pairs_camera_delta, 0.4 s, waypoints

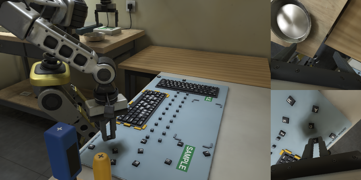R -81 137 672, 1 91 42, -90 19 -39, 16. L -174 -403 1361, 0 90 43, 98 8 -18, 110. Base. Camera 452, 0 -90 -43

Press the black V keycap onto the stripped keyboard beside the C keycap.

R: position x=+63 y=-65 z=+136 rotation rx=+0.1 ry=-20.3 rz=-9.5 grip=-1 | L: position x=+0 y=+0 z=+0 | base forward=+0 left=+0 turn_left=+0.0
